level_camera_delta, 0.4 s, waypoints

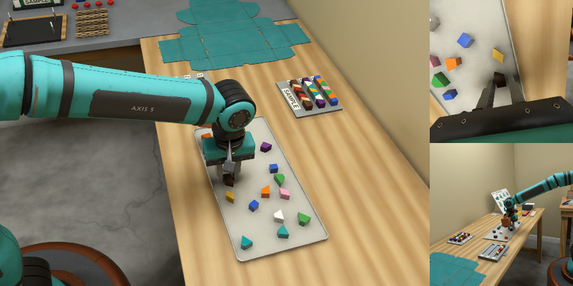R 29 732 584, 0 100 0, -98 0 -21, 29. Camera 758, 0 73 69, 100 0 0

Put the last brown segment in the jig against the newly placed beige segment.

R500493500500501500484
